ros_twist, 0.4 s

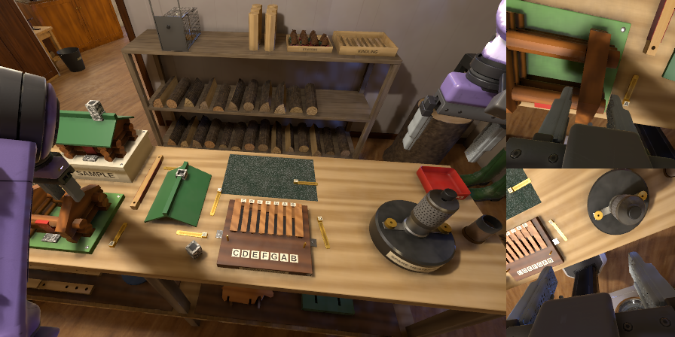R 481 -300 1209, 0 0 -100, -22 -97 0, 94. L 457 536 989, 0 0 -100, 0 -100 0, 46. Base. Camera 130 9 1488, 68 7 -73, 10 -100 0

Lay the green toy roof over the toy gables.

right_twist: {linear: {x: 0.000, y: 0.000, z: 0.000}, angular: {x: 0.00, y: 0.00, z: 0.00}}
right_gripper: {position: 0.094}
left_twist: {linear: {x: 0.040, y: -0.137, z: 0.168}, angular: {x: 0.00, y: 0.00, z: 0.00}}
left_gripper: {position: 0.046}
cmd_vel: {linear: {x: 0.000, y: 0.000}, angular: {z: 0.000}}
